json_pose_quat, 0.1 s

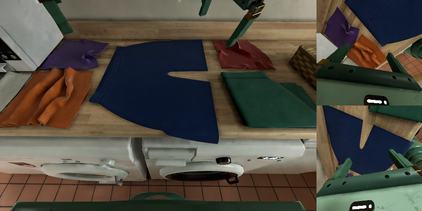R 518 -151 1168, 24 5 -97, -86 -45 -24, 110. L 536 243 1191, 24 6 -97, -86 -45 -24, 110. Base. Head 0 54. Camera 156 0 1321, 58 0 -81, 0 -100 0
{"right": {"position": [0.518, -0.151, 1.168], "rotation": [0.088, -0.848, 0.515, -0.091], "gripper": 0.110}, "left": {"position": [0.536, 0.243, 1.191], "rotation": [0.089, -0.846, 0.517, -0.090], "gripper": 0.110}, "base": [0.000, 0.000, 0.000], "head": [-0.002, 0.948]}

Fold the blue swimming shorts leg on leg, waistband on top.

{"right": {"position": [0.534, -0.157, 1.171], "rotation": [0.099, -0.807, 0.573, -0.101]}, "left": {"position": [0.549, 0.241, 1.192], "rotation": [0.101, -0.806, 0.575, -0.100]}}
